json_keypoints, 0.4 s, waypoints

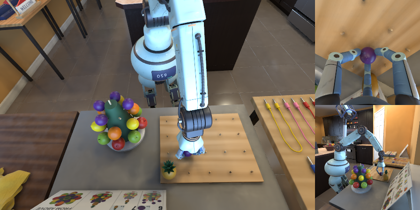R 520 -33 807, 0 0 -100, 100 -6 0, 39, tips 0 -26 147, 24 14 147, -24 14 147. Base. Camera 721 -166 1426, -60 10 -80, 25 97 -7
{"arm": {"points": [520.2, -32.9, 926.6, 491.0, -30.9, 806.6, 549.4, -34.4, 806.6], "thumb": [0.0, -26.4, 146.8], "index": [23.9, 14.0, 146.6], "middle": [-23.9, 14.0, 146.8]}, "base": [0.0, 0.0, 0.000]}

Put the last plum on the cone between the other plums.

{"arm": {"points": [521.0, -33.5, 944.4, 500.7, -32.1, 824.4, 541.2, -34.5, 824.4], "thumb": [0.0, -9.5, 139.1], "index": [3.1, 1.5, 135.9], "middle": [-2.2, 0.7, 135.3]}, "base": [0.0, 0.1, 0.000]}
